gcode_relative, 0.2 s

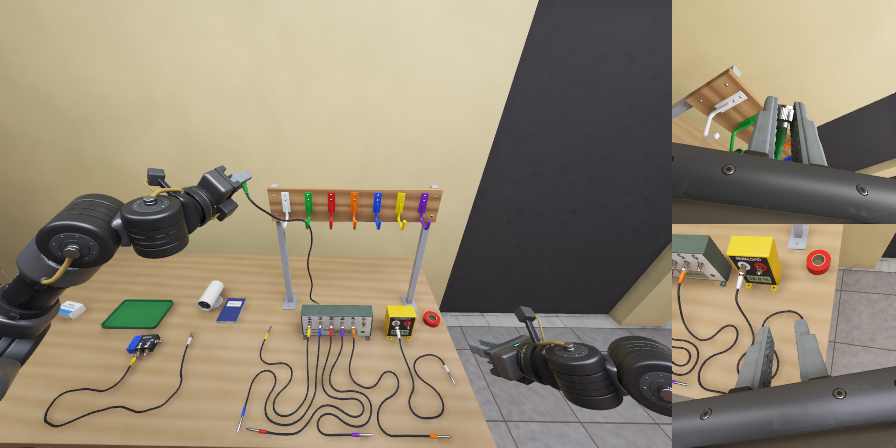R 491 -346 229, 67 23 -71, 33 -94 0, 22. L 649 203 590, 96 -29 -3, -18 -67 72, 14. Base. Head 0 31. Camera 140 0 788, 85 0 -52, 0 -100 0

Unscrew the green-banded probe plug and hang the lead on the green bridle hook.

T2 G91 G1 X-26.7 Y0.3 Z-38.1 A-4.3 B2.3 C-0.6 S0.0
